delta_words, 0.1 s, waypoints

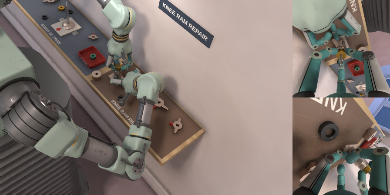R 28 985 827, -38 72 58, -41 -69 59, 17, tips 0 11 140, 16 10 109, -16 9 109. L 3 913 856, 0 100 0, -71 0 -71, 22, tips 0 20 146, 16 -9 146, -16 -9 146. Base. Camera 1814, 10 79 61, 99 -12 0

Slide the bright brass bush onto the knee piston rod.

R left 1 down 21 near 1 tipnear 2 open 16t500453518i500499502m500500500 L right 1 down 1 away 1 cw 1 open 3t500502500i502499500m498499500 B500500500
